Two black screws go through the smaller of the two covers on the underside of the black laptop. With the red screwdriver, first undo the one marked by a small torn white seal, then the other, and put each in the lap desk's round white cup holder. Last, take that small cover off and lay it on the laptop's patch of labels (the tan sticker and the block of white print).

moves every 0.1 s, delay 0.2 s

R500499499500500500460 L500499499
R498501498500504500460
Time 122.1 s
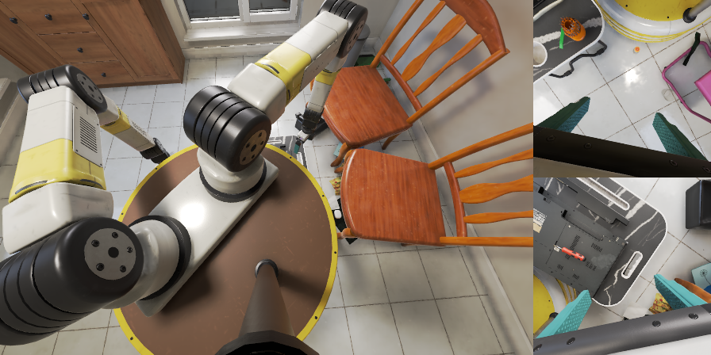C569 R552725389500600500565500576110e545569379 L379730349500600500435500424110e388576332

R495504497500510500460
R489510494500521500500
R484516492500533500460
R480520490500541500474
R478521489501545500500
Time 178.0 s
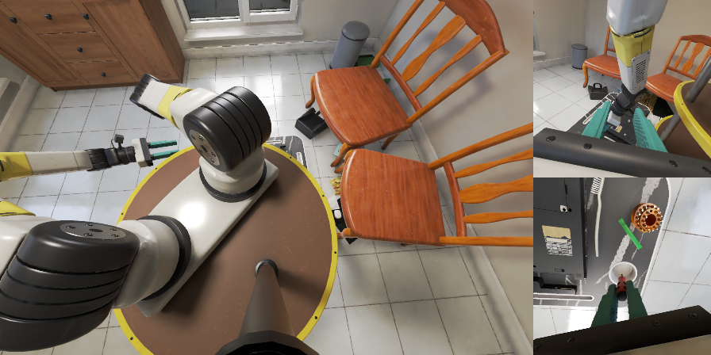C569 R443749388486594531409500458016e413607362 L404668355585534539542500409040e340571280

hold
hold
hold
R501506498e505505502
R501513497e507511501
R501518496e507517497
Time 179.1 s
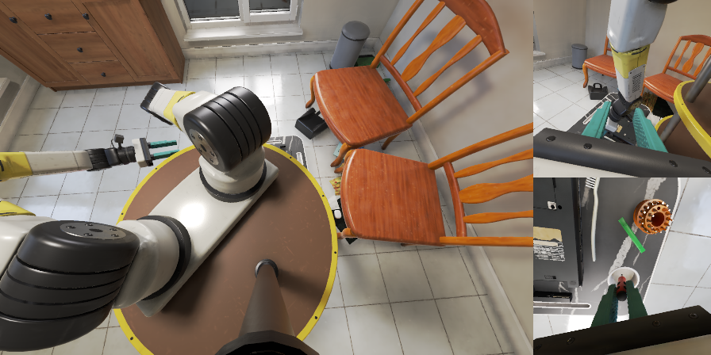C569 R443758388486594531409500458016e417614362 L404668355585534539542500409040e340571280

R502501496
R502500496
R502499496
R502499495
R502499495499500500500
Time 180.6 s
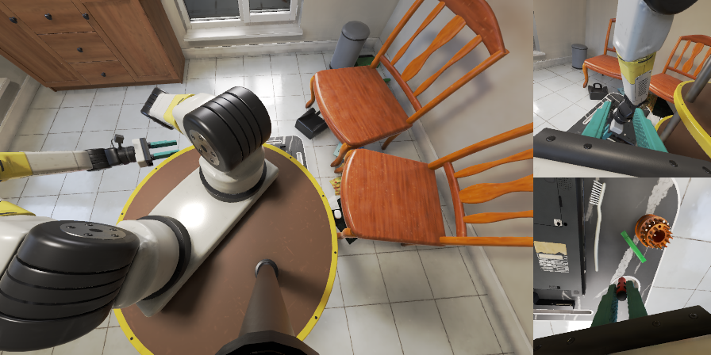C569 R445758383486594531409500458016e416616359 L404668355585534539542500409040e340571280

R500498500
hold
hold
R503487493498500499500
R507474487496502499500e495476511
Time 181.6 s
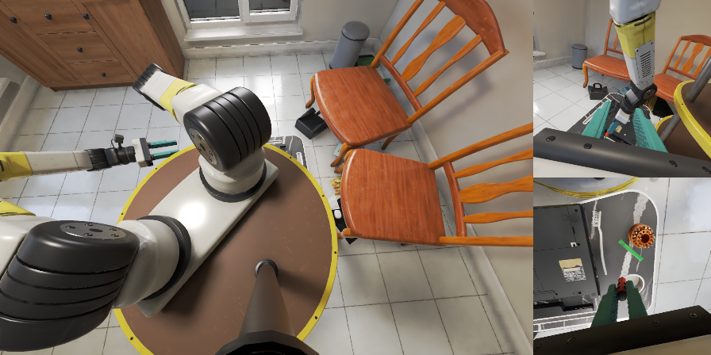C569 R451745376489596524401493484016e417603368 L404668355585534539542500409040e340571280

R516501497492553511500e566493543
R516501496492553511500e568496534
R517500496492553510500e570498527
R516500497493553510500e570500521
R516500497493553509500e571502514
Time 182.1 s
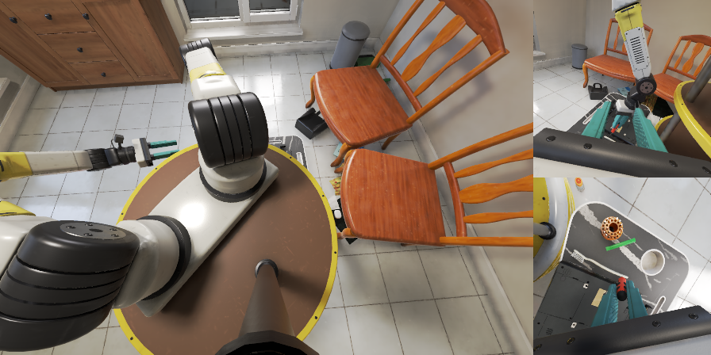C569 R459745374491598520437479575016e448598391 L404668355585534539542500409040e340571280

R516500496493553509500e570504507
R516500496493554508500e569505501
R516500497494554508500e568507495
R516500497494553507500e565508489
R516500496494553507500e563510484
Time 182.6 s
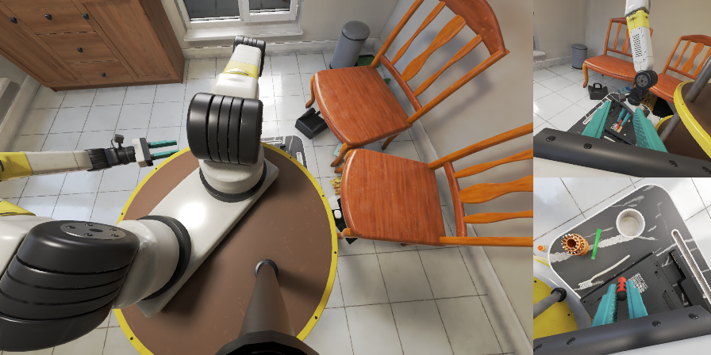C569 R468746372494599515536488593016e487600397 L404668355585534539542500409040e340571280

R515500496495554506500e560511478
R516500496495554506500e557513474
R516501496495553505500e554514469
R516501497496553505500e551515465
R516500496496554504500e547516461
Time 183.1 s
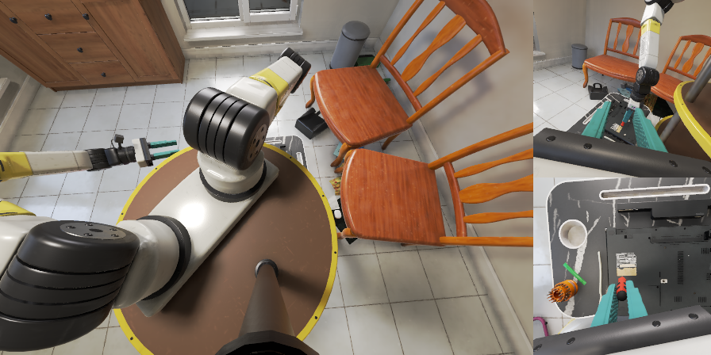C569 R476746371495599510599503517016e521605387 L404668355585534539542500409040e340571280

R515500496496554504500e543518457
R515500496496554503500e539519453
R516500496497554502500e533520451
R516500496497554502500e522512465
R516500496497554502500e511500486
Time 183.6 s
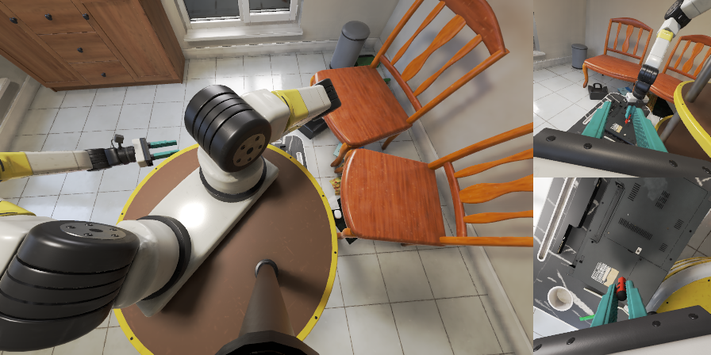C569 R485746369497600506564506424016e545614364 L404668355585534539542500409040e340571280

R516500497497554501500e507496494
R516500497497555500500e505495498
R516500497497553500500e505495498
R513500497498545500500e503495500
R510500497499534500500e501495504
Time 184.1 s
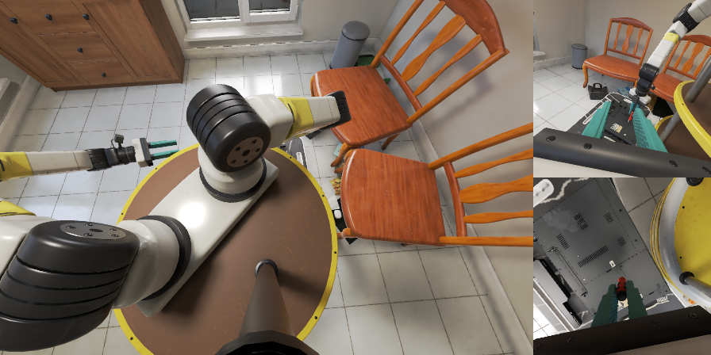C569 R493747367499600502467501406016e553615354 L404668355585534539542500409040e340571280

R505499498499519499500e499496505
R502499499e499499503
R500499499500501500500e499500502
hold
hold
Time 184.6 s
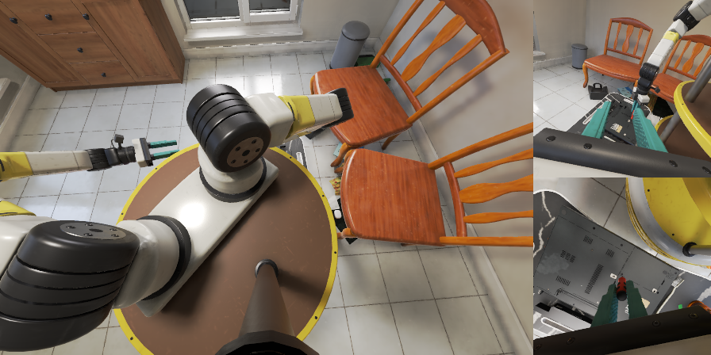C569 R497747366500600500431500428016e554613355 L404668355585534539542500409040e340571280

R500502500
R501505499
R501507499
R501507499
R500506499
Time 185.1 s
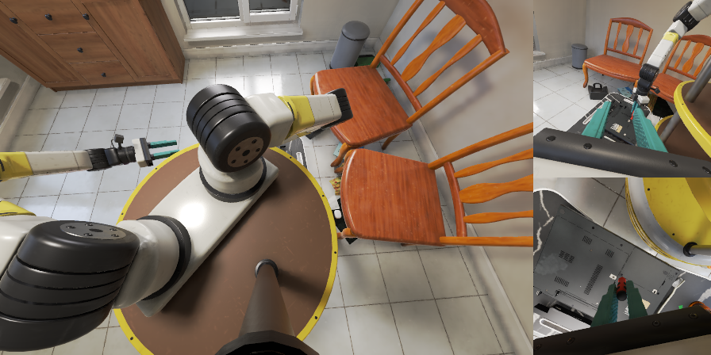C569 R497749366500600500431500428016e554614355 L404668355585534539542500409040e340571280

R500504499
R500503499
R500503500
hold
hold
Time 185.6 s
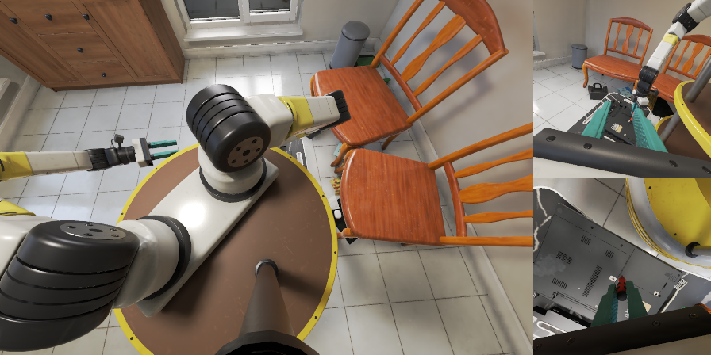C569 R497751366500600500431500428016e553616355 L404668355585534539542500409040e340571280

hold
hold
R501503499501478500500
R501504500501456500500e479485536
R500504500500448500500e471483542
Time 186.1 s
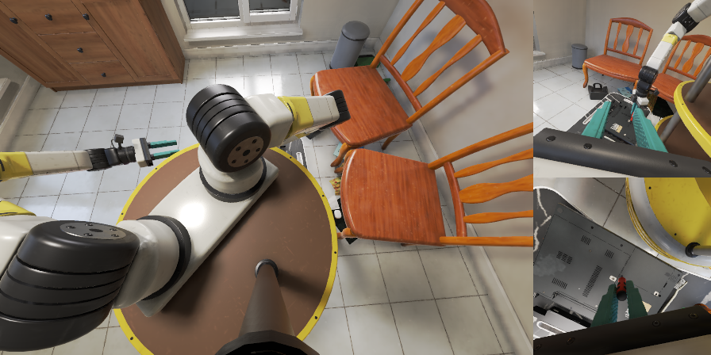C569 R497751366500600500434500425016e552615355 L404668355585534539542500409040e340571280

R500504500500448500500e467484542
R501503500500448500500e463486539
R501503500500448500500e461489535
R500503500500447499500e459491531
R500503500500447499500
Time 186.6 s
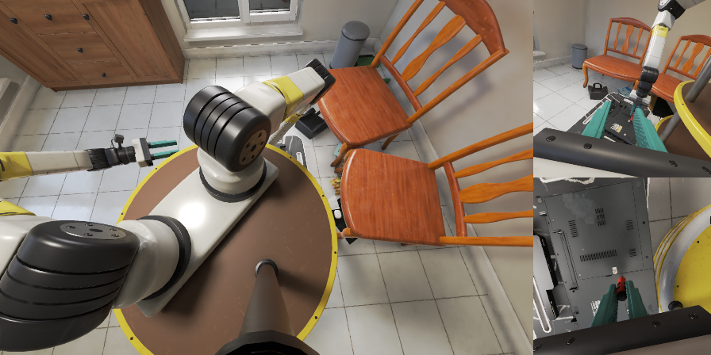C569 R497751366499600500524501403016e539606375 L404668355585534539542500409040e340571280

R500503500500448499500
R500503500500448500500
R500503500500447500500
R500503500501447500500
R499503500501448499500
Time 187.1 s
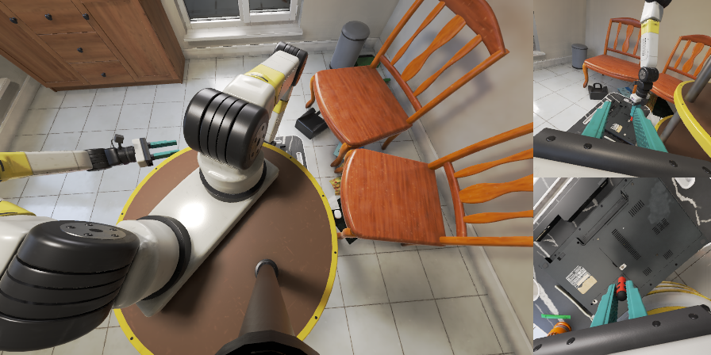C569 R497751366499600500594500466016e518601390 L404668355585534539542500409040e340571280

R499503500500448499500e459504508
R499503500500448500500e461505506
R500503500501448500500e460506503
R499503499501448500500e456508501
R499503500501449500500
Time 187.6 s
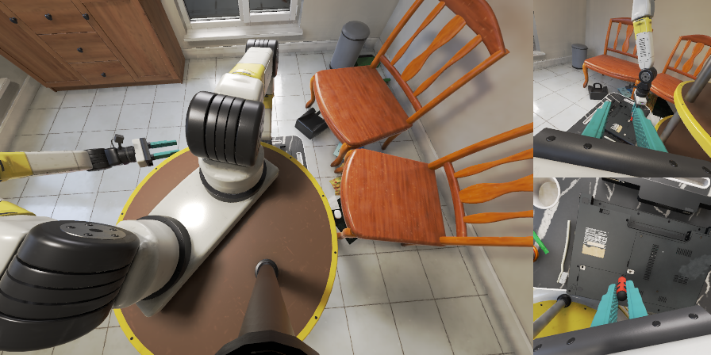C569 R497751366500600500580501560016e498600396 L404668355585534539542500409040e340571280

R499503500500449500500
R499503500500448500500
R499503499501448500500
R499503499501448500500
R499504499501448500500
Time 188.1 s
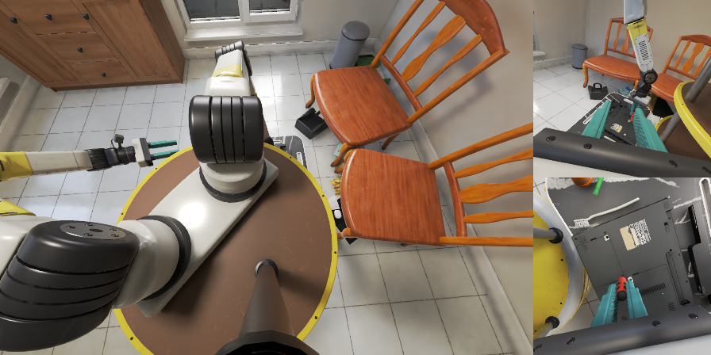C569 R497751366500600499495501600016e474604396 L404668355585534539542500409040e340571280

R499503499500452500500
R499503499500470500500
hold
hold
R500500499
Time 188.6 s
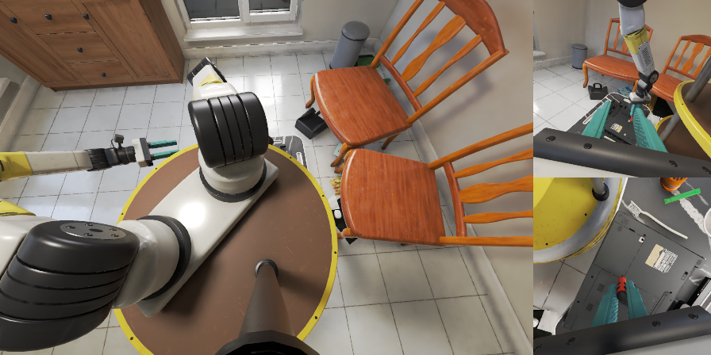C569 R497751366500600500428500569016e451612387 L404668355585534539542500409040e340571280

R500497499500504500500
R500496499500522500500
R500497499500541500500
R501499499500550501500e550481522
R500499500500552501500e552483518
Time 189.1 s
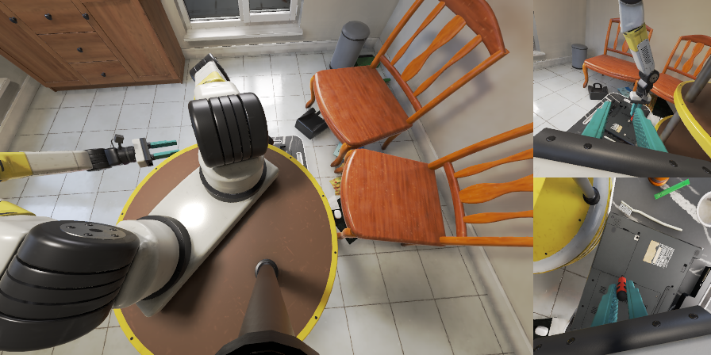C569 R497750366500600500445500583016e453610388 L404668355585534539542500409040e340571280

R500499500500552500500e550486513
R500499499500551500500e547489508
R499500499500551501500
R499500500500551501500
R500499500500551501500
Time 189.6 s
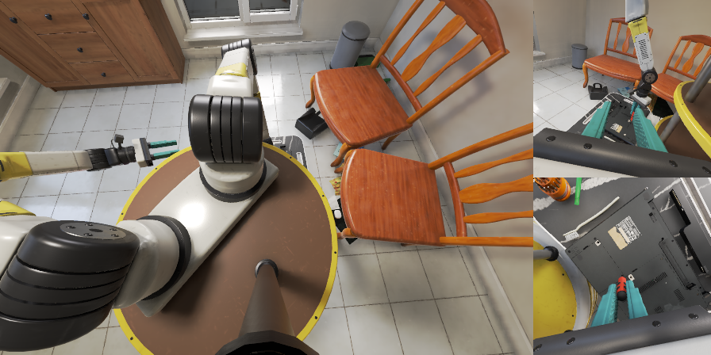C569 R497750366500600500539499592016e479602396 L404668355585534539542500409040e340571280

R500499500500551500500
R500499500500551500500
R500499500500551501500
R501499500500551501500
R501500500500551500500
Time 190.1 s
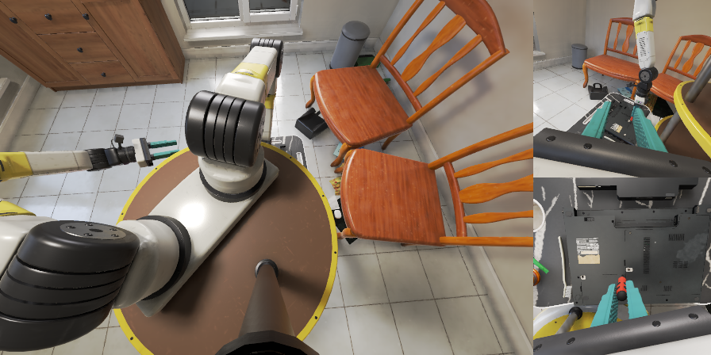C569 R497750366500600500598500519016e501600395 L404668355585534539542500409040e340571280

R500500500500551500500e539504484
R500499500501551500500
R501499500501551501500
R500500499501551501500
R500500499500551500500
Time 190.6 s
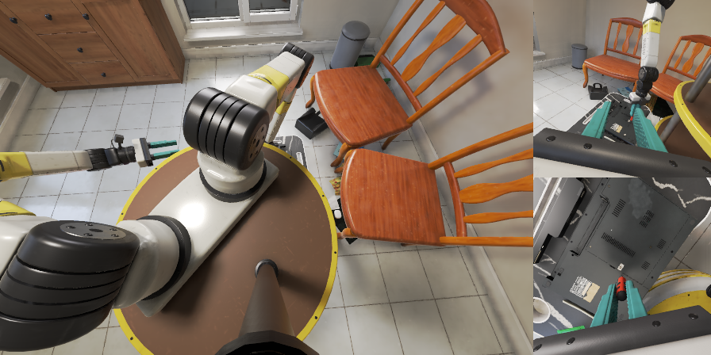C569 R497750366500600500570500429016e522601388 L404668355585534539542500409040e340571280

R500499500500551500500e536513469
R501499500501551500500e537516463
R501500499501551500500e534519459
R500500499501550500500e530521457
R500500499501547500500e524521457
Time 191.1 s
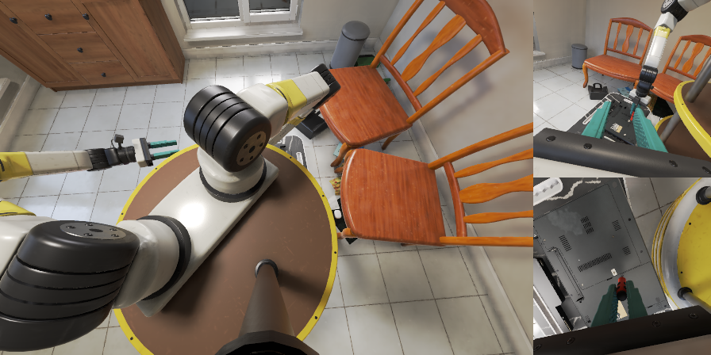C569 R497750366500600500479500402016e543607371 L404668355585534539542500409040e340571280

R500502499501529500500e513515472
R500504500500506500500e501506493
R500503500500478500500
R500503500500455501500
R499503500500445500500
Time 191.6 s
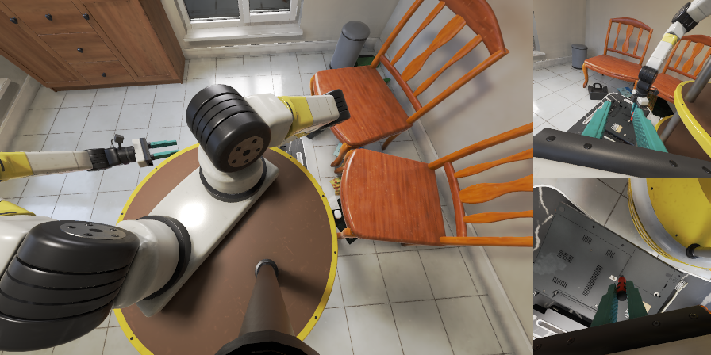C569 R497751366500600500435500424016e552615355 L404668355585534539542500409040e340571280

R499503500501443500500e464484543
R499503500501443500500e463487536
R500503500500443500500e460489534
R499503500500443500500
R499503500500443500500
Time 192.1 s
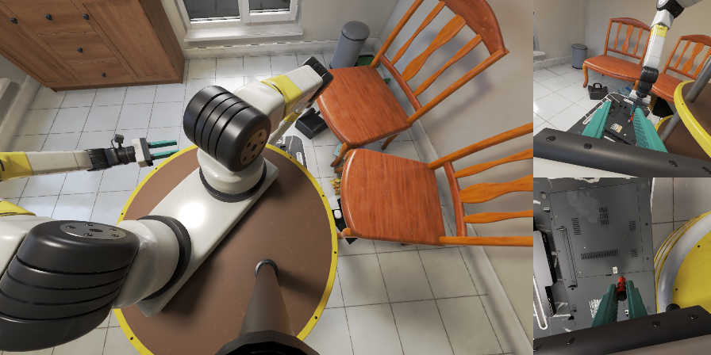C569 R497751366500600500530500404016e537605377 L404668355585534539542500409040e340571280

R499503500500443500500
R500503500500443500500
R500503499500443500500
R500503499500443500500e460501511
R500503500500443500500
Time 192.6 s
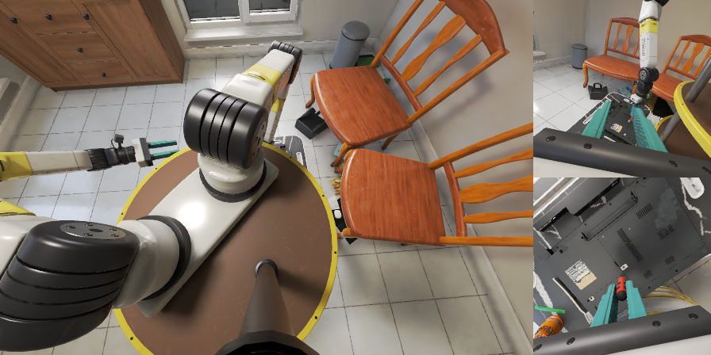C569 R497751366500600500597500478016e514601391 L404668355585534539542500409040e340571280

R500503500500443500500
R500503499500443500500
R500503499500443500500
R500503500500443500500
R500503500500443500500
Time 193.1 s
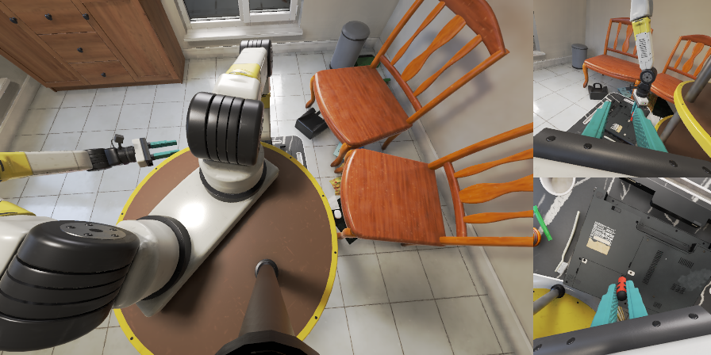C569 R497751366500600500568500573016e493601396 L404668355585534539542500409040e340571280

R500503500500443500500
R500503499500443499500e447516487
R500503500500443499500
R500503500500443500500
R500503500500443500500
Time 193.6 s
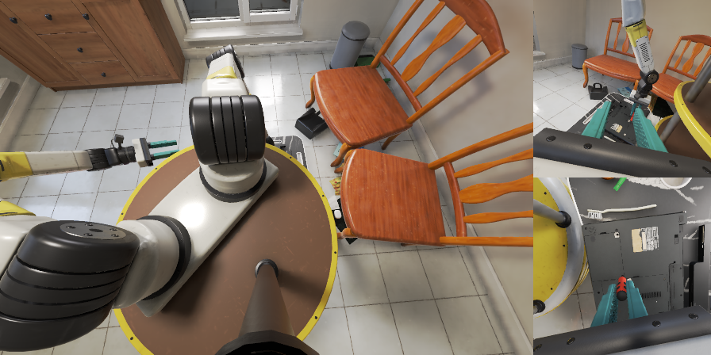C569 R497751366500600501471499596016e467606394 L404668355585534539542500409040e340571280

R500503500500443499500e464518477
R500503500500443499500e485508489
R500503500500443500500e493505494
R500503501499443500500e495504495
R500503501499442500500e491506492
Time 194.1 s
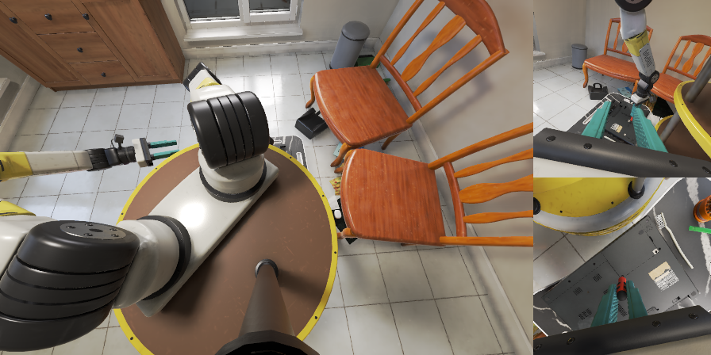C569 R498751366500600501403500523016e447614384 L404668355585534539542500409040e340571280

R500503500500443500500e478516479
R500503500501447500500e469523467
R499503500500466500500
R499503500499487500500
hold
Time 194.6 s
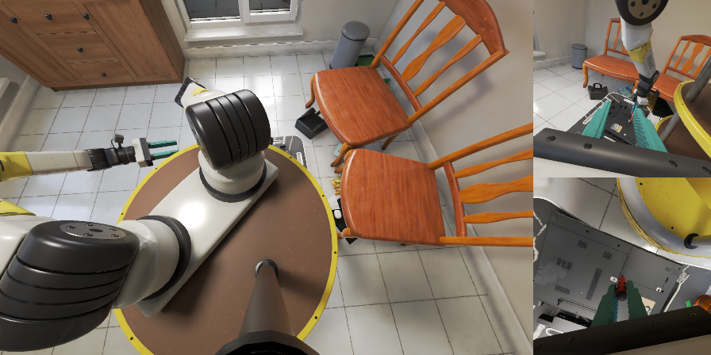C569 R498751366500600501427500431016e438620375 L404668355585534539542500409040e340571280

R500503500
R500502500
R500499500
R500496500500503500500
R500496501500522500500
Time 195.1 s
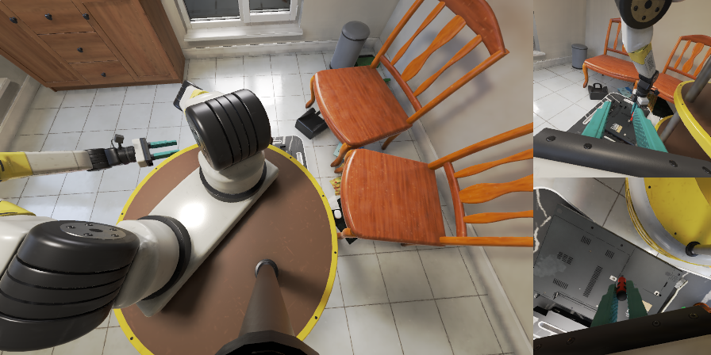C569 R498751366500600500430500428016e436621373 L404668355585534539542500409040e340571280

R500498500500543500500
R501499500500553500500
R501499500500555500500e545474534
R500499500499555500500e549475531
R500499500499554500500e550478525
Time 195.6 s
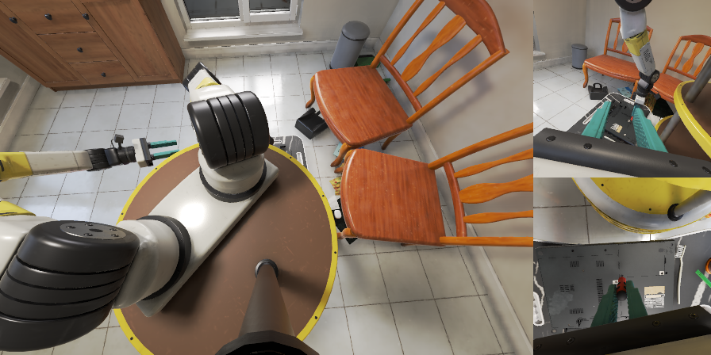C569 R498750366500600501401500485016e446614384 L404668355585534539542500409040e340571280

R500499499500554500500e551482519
R500499499500555500500
R499499499500555501500
R499499500500554501500
R500499500500554500500
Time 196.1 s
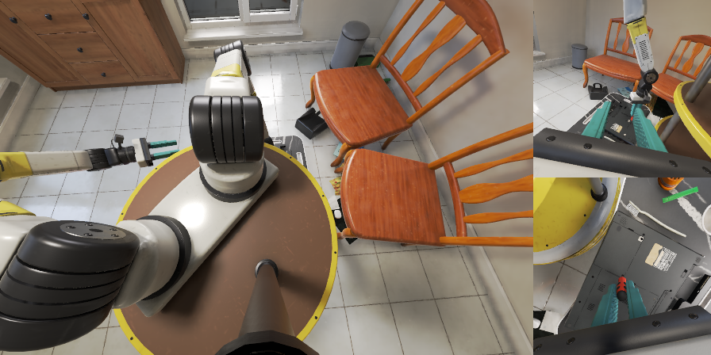C569 R497750366500600500438500578016e473603396 L404668355585534539542500409040e340571280

R500499500500555500500e546494499
R500499499500555501500
R500500499500554501500
R499500500500554501500
R500499500500554500500e540501489
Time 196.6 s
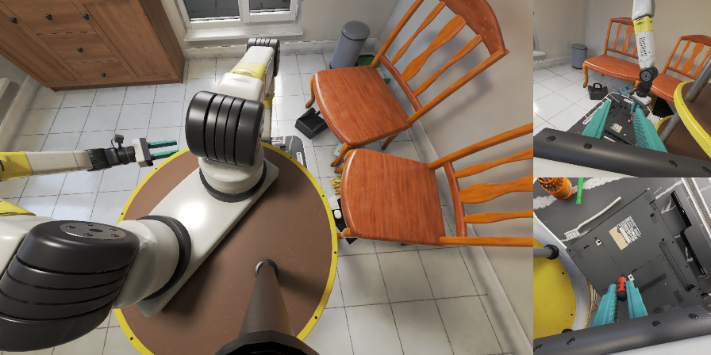C569 R497750366500600500537500593016e499599396 L404668355585534539542500409040e340571280

R500499500500554500500e541503486
R500499500500554500500
R500500500500555501500
R500500500501555501500e543509475
R501499500501554500500e543512470
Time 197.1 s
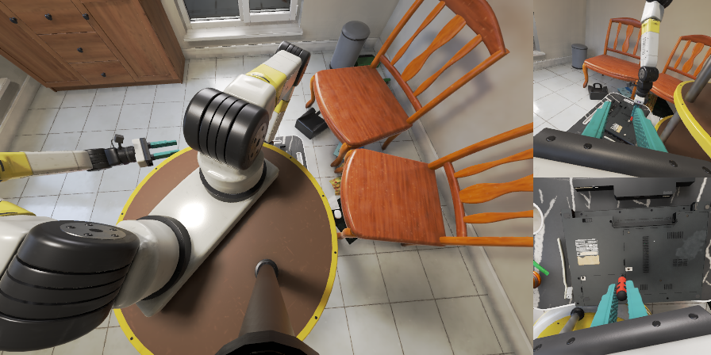C569 R497750366500600500599500515016e520600389 L404668355585534539542500409040e340571280

R501499500500554500500e540514467
R501500500500554500500e538516463
R500500499501554500500e536520458
R500499499501554500500e532522454
R500499500501555500500e528523452
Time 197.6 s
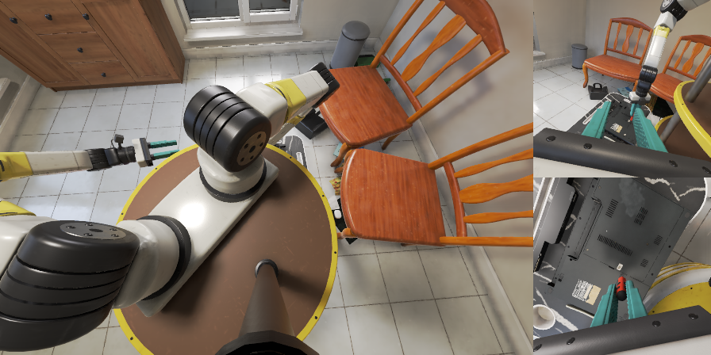C569 R497750366500600499562499422016e542607372 L404668355585534539542500409040e340571280

R501500500501555500500e517517466
R501500499501554500500e506507487
R500500499500554500500e500500500
R500500499500551500500e498499504
R500502500500532500500e496499507
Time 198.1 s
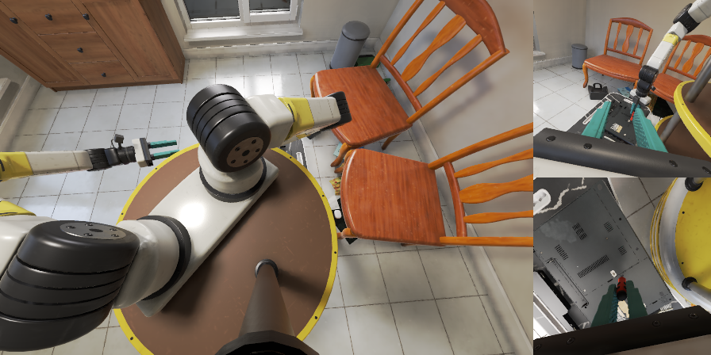C569 R497750366500600500464500407016e553616354 L404668355585534539542500409040e340571280

R500504500500507500500e493498512
R500503499501478500500e485490527
R500503499501456500500e475484540
R500503500500446500500e467482545
R500503500500444500500e462484543
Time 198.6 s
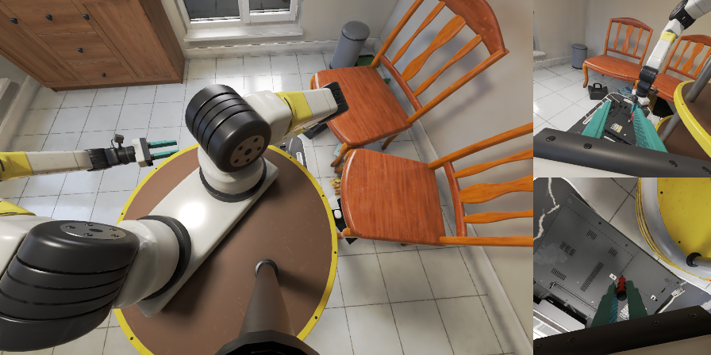C569 R497751366500600501450500414016e550613360 L404668355585534539542500409040e340571280

R500503500500443500500e459487539
R499503500500443500500e457490534
R499503500500443500500e456492530
R499503500501443500500
R499503500501443500500
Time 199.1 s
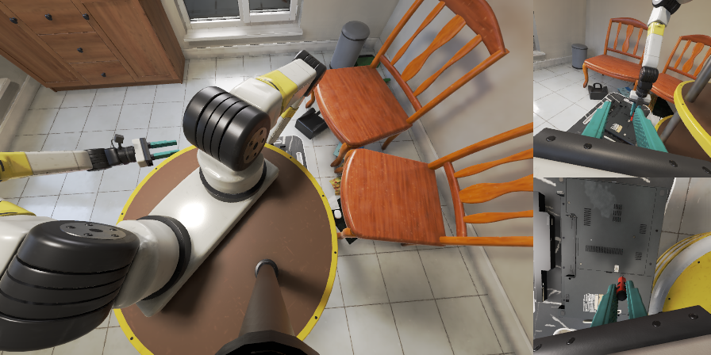C569 R497751366500600500549500413016e532603382 L404668355585534539542500409040e340571280

R499503500501444500500
R499503500500444500500
R499503500500443500500
R499503500501443500500e461503508
R500503499501443500500e465505505
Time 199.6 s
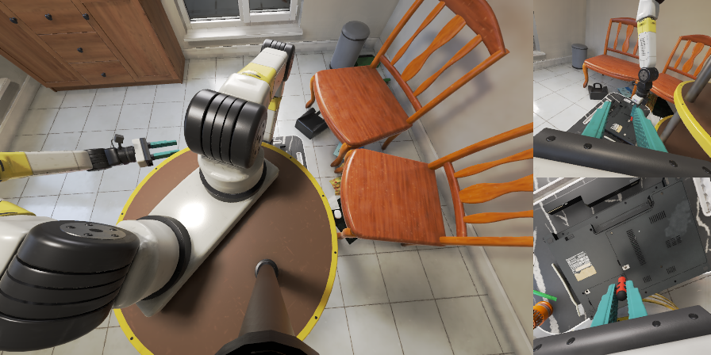C569 R497751366500600500600500499016e509600393 L404668355585534539542500409040e340571280

R500503499500443500500
R500503500500444500500
R500503499500444500500
R500503499500443500500
R500503499500443500500
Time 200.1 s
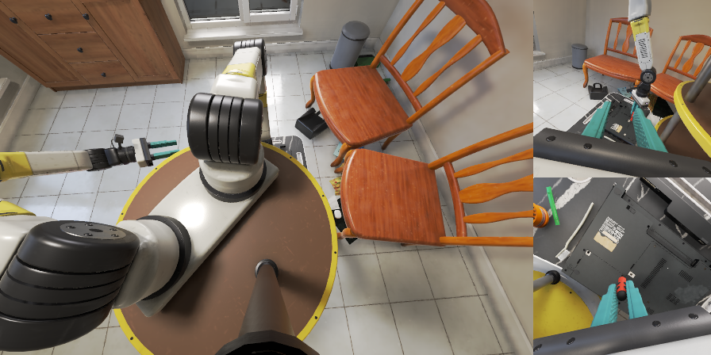C569 R497751366500600500551500586016e488601397 L404668355585534539542500409040e340571280

R499503499500444500500
R499503499500443500500e448518482
R500503499500443500500e449521477
R500503499500443500500e451523472
R500503500500443500500e463520475
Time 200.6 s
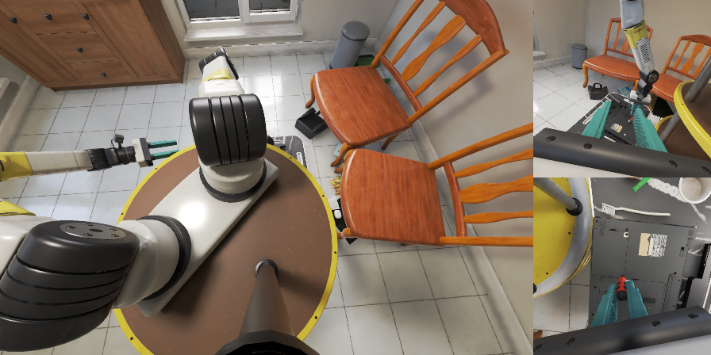C569 R497751366500600500451500587016e461607392 L404668355585534539542500409040e340571280

R500503500500444500500e480512485
R500503500500444500500e494505494
R500503500501443500500e500502499
R500503499501443500500e498503498
R500503500500444500500e483512484
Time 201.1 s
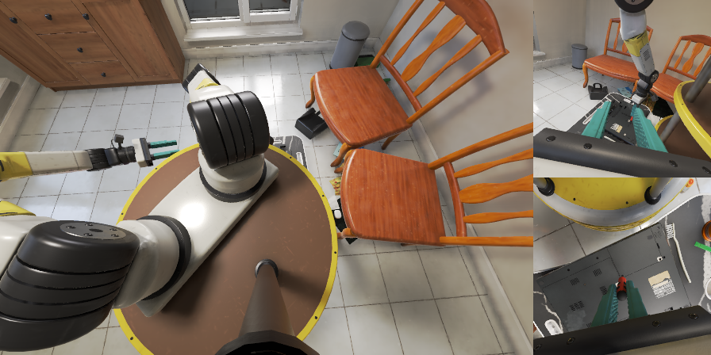C569 R498751366500600500400500501016e446614383 L404668355585534539542500409040e340571280

R500503500500448500500e471521471
R499503500500466500500e479517476
Re492507490
hold
R500503499
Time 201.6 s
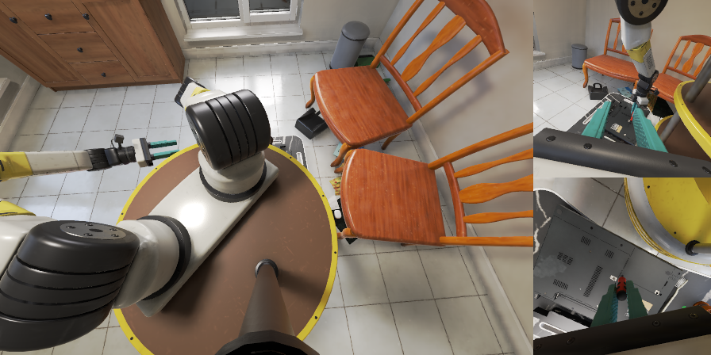C569 R498751366500600500430500428016e438620375 L404668355585534539542500409040e340571280

R500502499
R500499499
R500496499500503500500
R500496500500523500500
R500498500500544500500
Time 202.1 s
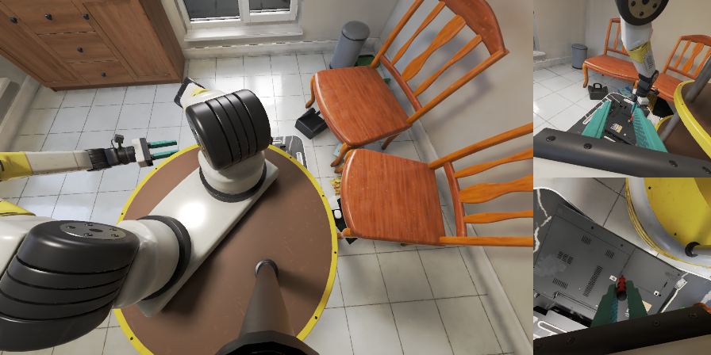C569 R497750366500600500430500428016e437620375 L404668355585534539542500409040e340571280

R501499499500553500500e542474535
R500499499500554500500e548475533
R500499499500555500500
R500499499500555500500
R500499499500554501500
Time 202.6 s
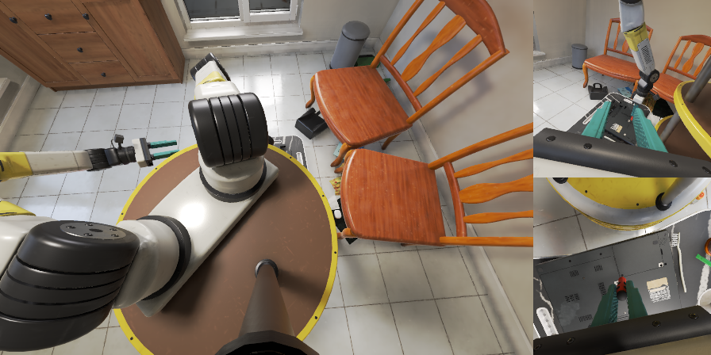C569 R497750366500600501400500506016e454610389 L404668355585534539542500409040e340571280

R500499499500554501500e554486513
R500500499499555501500
R500500499499555501500
R499499500500554500500
R499499500500554500500e543495498
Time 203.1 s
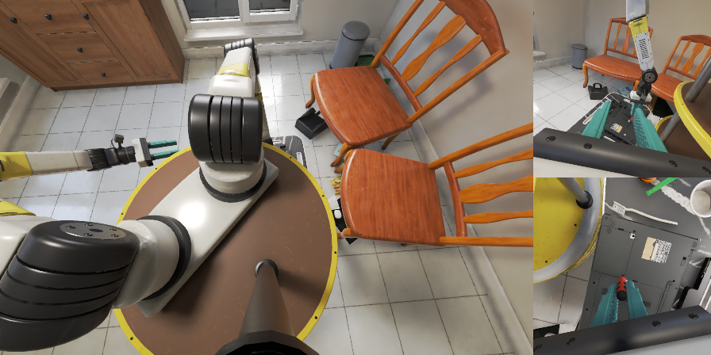C569 R497750366500600500456500590016e481601397 L404668355585534539542500409040e340571280

R500499500500555500500
R500499499500555501500
R500500500500554501500
R500500500500554500500e541502487
R500499500500554500500
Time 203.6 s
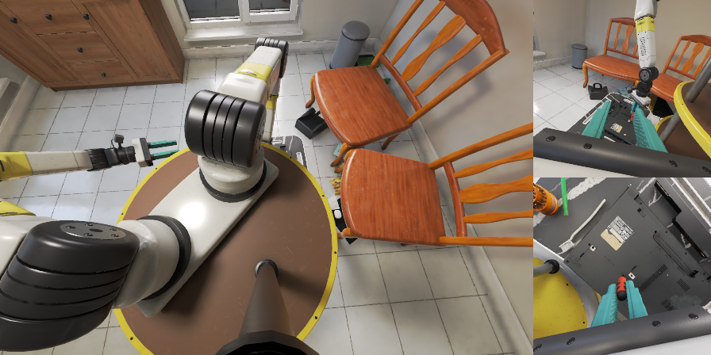C569 R497750366500600500556500583016e504599395 L404668355585534539542500409040e340571280

R500499500501554500500
R500500500501554500500
R500500500500555501500e542510473
R500499500500555501500e544512468
R501499499501554500500e541515465
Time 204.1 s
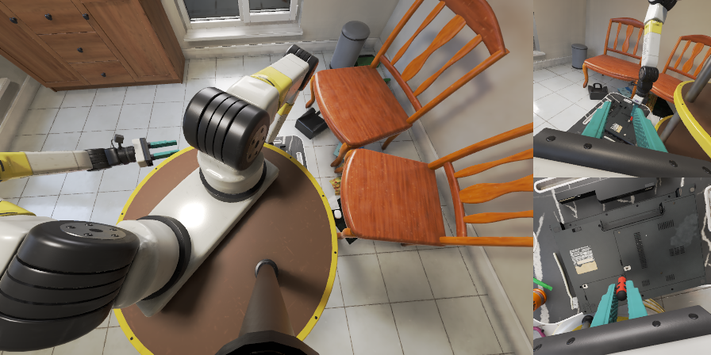C569 R497750366500600500600500494016e526601386 L404668355585534539542500409040e340571280

R501499499501554500500e537518461
R500500500501554501500e535520457
R500500500500554500500e531523453
R501499500500555500500e522521459
R501499500501555500500e513514473
